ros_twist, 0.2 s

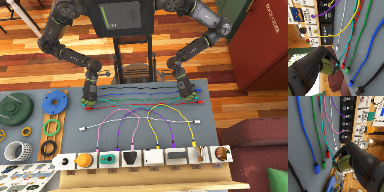R 354 -259 46, 32 -67 -68, 92 39 5, 2, tips 14 35 123, 16 60 124, 7 44 65, -10 42 58, -21 41 53. L 354 340 49, 20 70 -68, -97 21 -6, 2, tips 14 -34 125, 16 -59 126, 7 -44 67, -10 -41 59, -21 -41 53. Base. Camera 706 96 988, -37 -2 -93, 5 100 -4

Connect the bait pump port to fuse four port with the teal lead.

right_twist: {linear: {x: -0.040, y: 0.020, z: 0.055}, angular: {x: -0.05, y: 0.03, z: 0.70}}
right_gripper: {position: 0.000}
right_thumb: {thumb_x: 0.000, thumb_y: 0.000, thumb_z: 0.000}
right_index: {index_x: 0.000, index_y: 0.000, index_z: 0.000}
right_middle: {middle_x: 0.003, middle_y: -0.001, middle_z: 0.005}
right_ring: {ring_x: 0.000, ring_y: 0.000, ring_z: 0.000}
right_little: {little_x: 0.000, little_y: 0.000, little_z: 0.000}
left_twist: {linear: {x: -0.040, y: -0.071, z: 0.049}, angular: {x: 0.03, y: 0.02, z: -0.42}}
left_gripper: {position: 0.000}
left_thumb: {thumb_x: 0.000, thumb_y: 0.000, thumb_z: 0.000}
left_index: {index_x: 0.000, index_y: 0.000, index_z: 0.000}
left_middle: {middle_x: 0.000, middle_y: 0.000, middle_z: 0.000}
left_ring: {ring_x: 0.000, ring_y: 0.000, ring_z: 0.000}
left_little: {little_x: 0.000, little_y: 0.000, little_z: 0.000}
cmd_vel: {linear: {x: 0.000, y: 0.000}, angular: {z: 0.00}}
